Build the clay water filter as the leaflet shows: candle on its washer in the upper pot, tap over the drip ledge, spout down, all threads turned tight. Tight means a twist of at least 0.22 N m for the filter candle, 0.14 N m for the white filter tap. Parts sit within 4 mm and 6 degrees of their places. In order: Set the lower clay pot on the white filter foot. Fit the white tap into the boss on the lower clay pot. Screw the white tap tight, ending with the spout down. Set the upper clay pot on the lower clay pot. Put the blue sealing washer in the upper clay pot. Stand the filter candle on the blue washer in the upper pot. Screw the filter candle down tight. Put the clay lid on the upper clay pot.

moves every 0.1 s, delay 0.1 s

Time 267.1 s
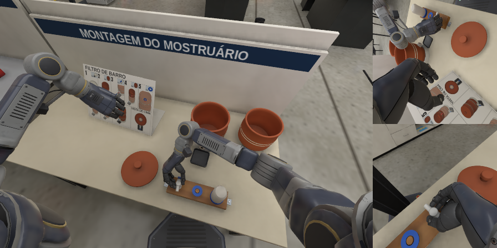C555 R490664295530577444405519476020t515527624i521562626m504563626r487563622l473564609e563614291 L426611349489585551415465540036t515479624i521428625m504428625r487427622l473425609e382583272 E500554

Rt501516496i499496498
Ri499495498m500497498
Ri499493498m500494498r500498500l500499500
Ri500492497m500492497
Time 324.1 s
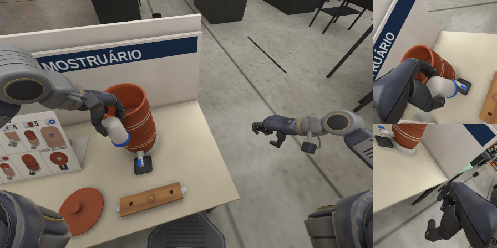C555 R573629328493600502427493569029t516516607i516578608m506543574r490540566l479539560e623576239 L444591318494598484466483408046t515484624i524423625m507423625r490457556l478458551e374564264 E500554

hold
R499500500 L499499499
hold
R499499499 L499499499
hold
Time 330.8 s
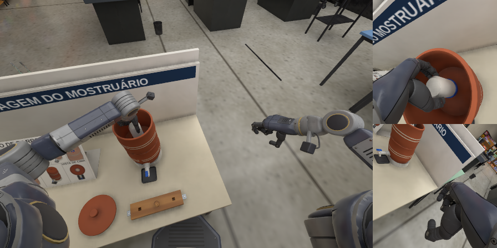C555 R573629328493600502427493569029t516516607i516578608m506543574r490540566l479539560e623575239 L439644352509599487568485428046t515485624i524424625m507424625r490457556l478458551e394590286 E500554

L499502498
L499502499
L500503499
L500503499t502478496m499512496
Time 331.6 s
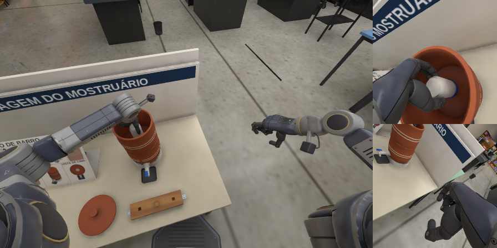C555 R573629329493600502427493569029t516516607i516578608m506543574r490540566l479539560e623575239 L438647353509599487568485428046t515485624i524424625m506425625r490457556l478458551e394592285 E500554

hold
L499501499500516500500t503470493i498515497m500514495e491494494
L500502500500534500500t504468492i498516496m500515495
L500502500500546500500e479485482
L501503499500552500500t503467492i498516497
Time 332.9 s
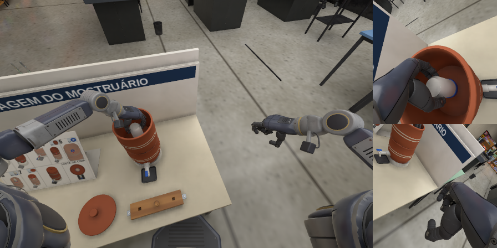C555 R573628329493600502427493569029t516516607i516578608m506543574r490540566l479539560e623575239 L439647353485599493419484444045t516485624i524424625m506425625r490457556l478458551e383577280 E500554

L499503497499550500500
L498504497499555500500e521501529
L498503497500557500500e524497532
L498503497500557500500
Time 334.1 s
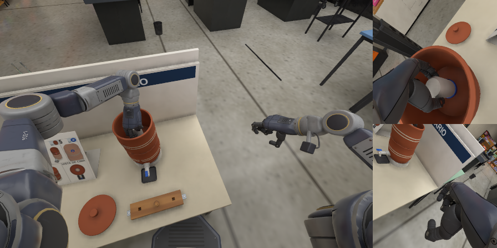C555 R573629329493600502427493569029t516516607i516578608m506543574r490540566l479539560e623575239 L439647352503599516509484598045t514485624i524425625m506424625r490457556l478458551e407570308 E500554

hold
L499501499502500501500t503471493i499515497m500514496
L499500499t501487498i499507499m500506498
L499500499501500501500t500501500i500499500m500499500
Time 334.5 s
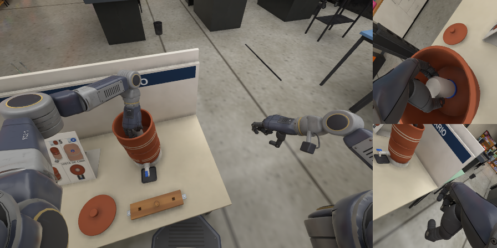C555 R573629329493600502427493569029t516516607i516578608m506543574r490540566l479539560e623575239 L439647352502599516511483598045t514485624i524425625m506424625r490457556l478458551e408570308 E500554

L499499499501497501500t500502500i500498500m500498500
L500499499501484500500t500502500i500497500m500497500e497500498
L500500499501468500500t500503500i500496500m500497500
L501500500501455500500t501505500i499494500m500494500r500501502l500501501
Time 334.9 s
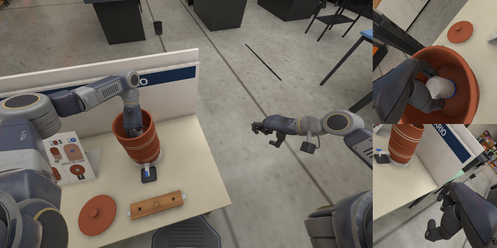C555 R573629328493600502427493569029t516516607i516578608m506543574r490540566l479539560e623575239 L439647352498598517494483598051t513487624i524422625m506421625r490457556l478458551e407569307 E500554

L501500500501448499500t501503500i500495500r500502506l500501503e482509485
L501499499500445499500i500497500m500497501r500502504l501503504
L501499499500444500500t501499500r500503504l501501506e476508478
L500500500500444500500r500502504l500500503
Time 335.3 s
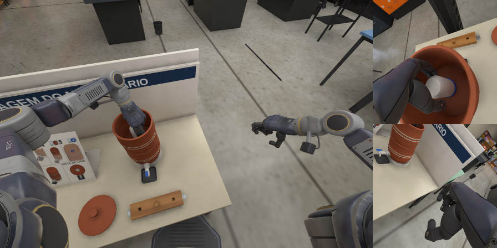C555 R573629328493600502427493569029t516516607i516578608m506543574r490540566l479539560e623575238 L439647352486598511426482564059t514491624i524416625m506416625r490459560l478461554e400574300 E500554

L500499501501444500500m500501500l500500503e475505472
L500499501501445500500
L500500500500446500500r500500502l501501502e479498473
L500500500500449499500
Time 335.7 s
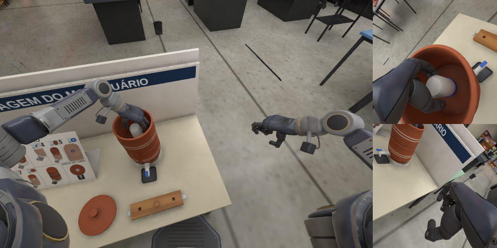C555 R573629328493600502427493569029t516516607i516578608m506543574r490540566l479539560e623575239 L439647352482598498403482487058t515490624i524416625m506417625r490461564l478461558e389576288 E500554

L499499500501453499500r500499501e487489485
L499499500501455500500r500499501l500500501
L499500500500457500500e495501491
L500500499500458499500e501528487
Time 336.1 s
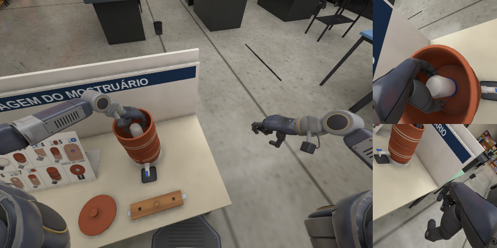C555 R573629329493600502427493569029t516516607i516578608m506543574r490540566l479539560e623575239 L439647352487598487435482426058t515490624i524416625m506417625r490460566l479461559e383571281 E500554

L500500499500454500500e511554483
L498499500500448500500e522560488
L496499500500444500500
L496500499500444501500t500497500i500502500m500503500
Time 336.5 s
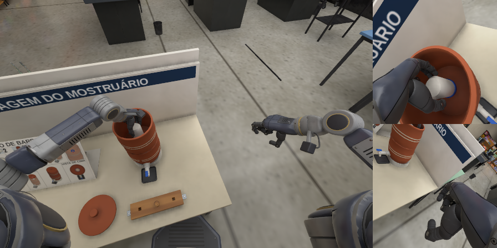C555 R573628329493600502427493569029t516516607i516578608m506543574r490540566l479539560e624575239 L439647352501598482501482402058t515490624i524416625m506417625r490460566l478461560e387590275 E500554

L497500499500449501500t500495500i500505500m500505500
L499500499500457501500t500495500m500505500e521511518
L499501498500473501500t501500500i500505500m500505500
Lt501501500i500505500m500505500
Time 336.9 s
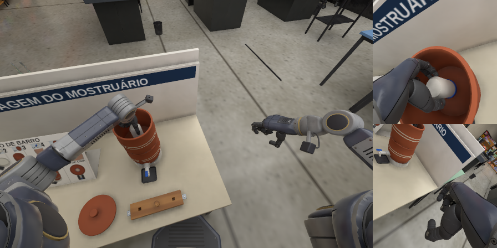C555 R573629329493600502427493569029t516516607i516578608m506543574r490540566l479539560e623576239 L439647353512599488564483425051t514487624i524421626m506421625r490460566l478461560e396599280 E500554

L499501499499512500500i500505500m500505500
L500501499499530500500i500505500m500500499
L502502499499543500500t500490499i500504499m500503499r500500499l500500499e481487487
L503502499499551500500t501477497i499509498m500508497r500500497l501500498
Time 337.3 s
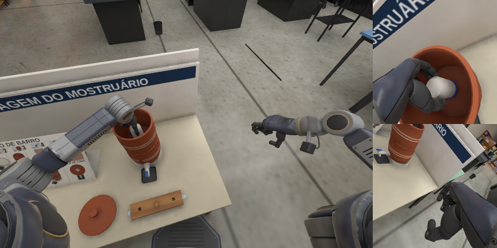C555 R573629328493600502427493569029t516516607i516578608m506543574r490540566l479539560e623576239 L439647353507598484543483411050t515489624i524424626m506424625r490460566l478461560e395598278 E500554

L502502498500553500500t502467493i498515497m500515496l501500497e481481489
L501502498500551500500i498516497m500515496r500500497e482475496
L501502498500548500500t502468492i498518496m500517495r500500497l501499497
L501502498499547499500r500500497
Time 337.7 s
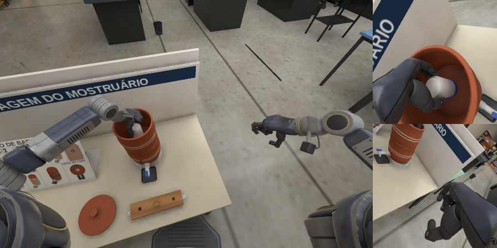C555 R573629329493600502427493569029t516516607i516578608m506543574r490540566l479539560e623576239 L439647353493598484468483407045t515485624i524425625m506425625r490460563l479461557e386589275 E500554

L500502497499547500500r500500497l501499498
L500502497499548500500r500500497l500500498
L499502496499549500500e509495520
L499502496499551500500r500499497l500500498e513494525
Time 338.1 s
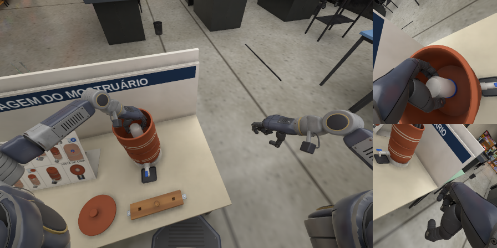C555 R573629329493600502427493569029t516516607i516578608m506543574r490540566l479539560e623575239 L439647353484598492415482451045t516485624i524425625m506425625r490460559l479460554e386585279 E500554

L498502496499554501500e518494530
L498502496499556501500e522493533
L497502496499557501500r499499499l500499499e525491534
L497502497499556501500e526489531
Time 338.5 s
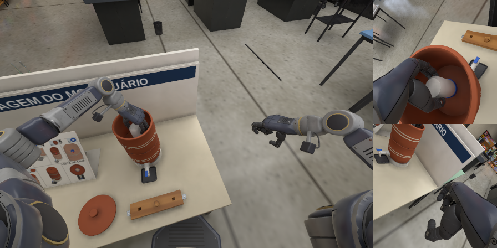C555 R573629329493600502427493569029t516516607i516578608m506543574r490540566l479539560e623575239 L439647352483598506406482529045t515485624i524425625m506425625r491459557l479460552e392582290 E500554

L496502497499556501500e526485530
L496502498499557501500r500498499l500499499e526484527
L496502498499556501500e524486523
L496502499500550501500e518488516
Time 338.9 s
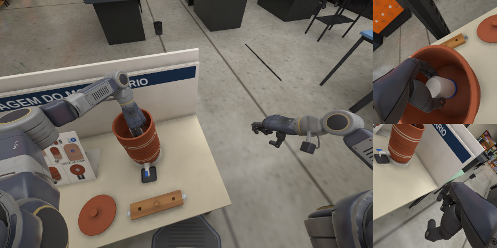C555 R573629329493600502428493569029t516516607i516578608m506543574r490540566l479539560e623575239 L439648352494598516461483590045t515485624i524425625m506425625r490458556l478459551e402576302 E500554

L496501500500543501500
L497501500500527501500
L497501500500510501500
L498501500
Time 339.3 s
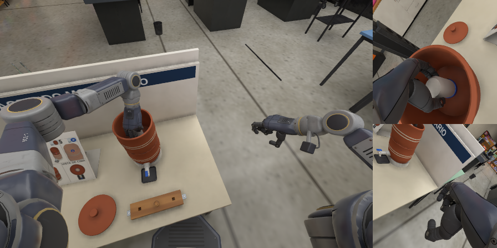C555 R573629329493600502427493569029t516516607i516578608m506543574r490540566l479539560e623575239 L439648352503599517511483598045t515485624i524425625m506425625r490457556l478458551e407572307 E500554

hold
Lt502473494i499515497m499514496
L498500500t501489499i499506499m500506499
L498499500t500501500i500499500m500499500
L498498500t500502500i500498500m501498500
L499498500500499501500t500503500i500497500m500497500
L499498499500486501500t500504500i500497500m500497500
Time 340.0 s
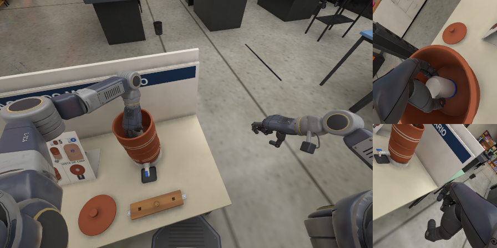C555 R573629329493600502427493569029t516516607i516578608m506543574r490540566l479539560e623575239 L439647352503599517511483598049t515487624i524422625m506423625r490457556l478458551e408572307 E500554

L500499499501470501500t500505500i500494500m500494500r500501504l500501503
L501499499501457500500t500503500e490508492
L501500498500449500500t500501500i500497500m500497500r500502507l501502506
L500500499500445500500t500499500e480510481
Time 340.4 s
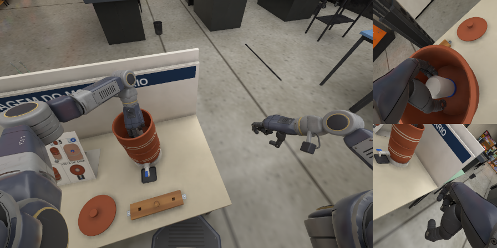C555 R573629328493600502428493569029t516516607i516578608m506543574r490540566l479539560e623575238 L439647352495598517472482594059t515491624i524417625m506417625r490458559l478459553e405574304 E500554

L501499500500444500500r500500503l500500503
L501499500501445500500r500500502l500500502e476510474
L500500500501445500500r500500502l500500502
L500499500500444499500r500501503l501501502e477508470
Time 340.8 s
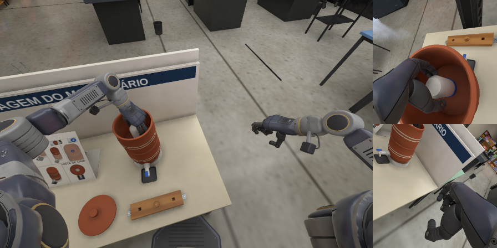C555 R573629328493600502427493569029t516516607i516578608m506543574r490540566l479539560e623576238 L439647352483598507411482542059t515490624i524416625m506416625r490459563l478460557e395579294 E500554

L499499501500444499500r500500502
L499500500500447500500r500501501e483501475
L500500500501450500500
L500499500501451500500e496516479
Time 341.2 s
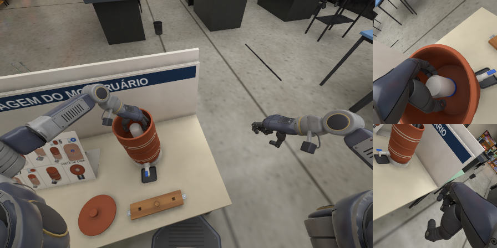C555 R573628328493600502427493569029t516516607i516578608m506543574r490540566l479539560e624575239 L439647352483598493409482462059t515490624i524416625m506416625r490459566l479461559e386581282 E500554

L500500500500450499500e509542477
L499500500500448500500e525559478
L497500500500446501500e530551486
L497499499500444501500
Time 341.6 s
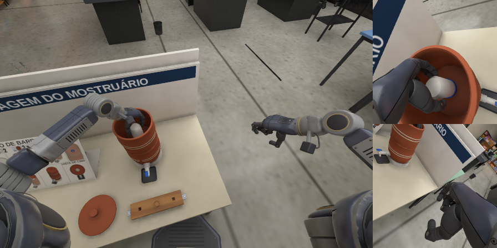C555 R573629329493600502427493569029t516516607i516578608m506543574r490540566l479539560e624575239 L439647353493598484461483410059t515490624i524416625m506416625r490460566l479461559e390597272 E500554

L497500499500444500500
L498501498500446500500t500495500i500505500m500505500e523514515
L498501498499453501500
L498500498499465501500t500495500i500505500m500505500
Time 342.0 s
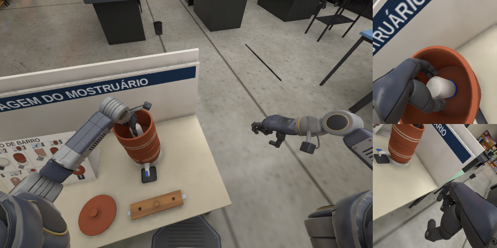C555 R573629329493600502427493569029t516516607i516578608m506543574r490540566l479539560e623576239 L439647353508599485541483410058t515490624i524417625m506417625r490460566l479461559e400608273 E500554

L499501498499482501500t501500500i500505500m500505500
L500501498499501501500i500505500m500505500
L500501499499521500500i500505500m500505500e489495494
L500502499499537500500t501496500i500501500m500501500
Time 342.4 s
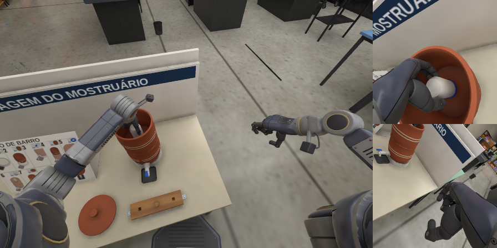C555 R573629329493600502427493569029t516516607i516578608m506543574r490540566l479539560e623575239 L438647353511599487565483426050t514488624i524423625m506423625r490460566l479461559e404609277 E500554

L501502499500548500500t500483498i499506499m500505498r500499498l500500498e478489485
L502502498500553499500t500471495i498511498m500510497r500500497
L502502498499554500500t501467492i498515497m500514496l501500497
L501502498499554500500t501470493r500500497
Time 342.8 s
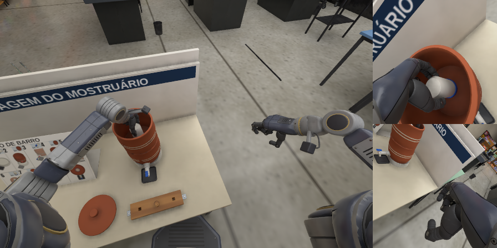C555 R573629329493600502427493569029t516516607i516578608m506543574r490540566l479539560e623576239 L439648353500599483505483402046t515485624i524424625m506425625r490460564l479461558e396605271 E500554

L501502498499554499500t501468492i499518496m500516495r500500497l501499497
L500502497499553499500r500500497e493481514
L500502497499553500500r500500497l500500498
L500502497499554500500r500500497l500500498
